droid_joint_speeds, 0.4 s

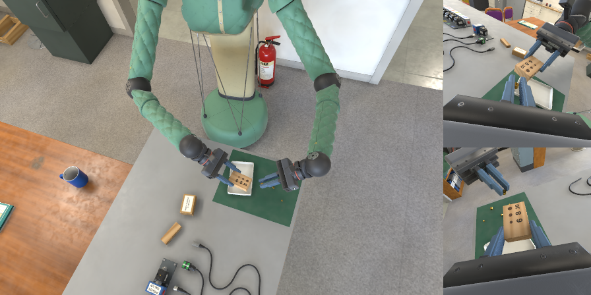R joints 52 8 -55 81 -112 54 -26, 871 255 125, 21 79 -57, 97 -25 1, 50. L joints 30 38 -11 85 -83 75 -60, 881 370 146, 34 -84 -42, -93 -37 0, 11. Torso joints 764. Camera 1277 421 1168, -44 -21 -87, -23 97 -11

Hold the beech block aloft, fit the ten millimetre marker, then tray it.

[-0.01, 0.00, 0.01, 0.01, 0.05, 0.01, -0.04, 0.64, -0.29, -0.21, 0.31, 0.25, 0.18, -0.37, -0.02, 1.00, -0.001]
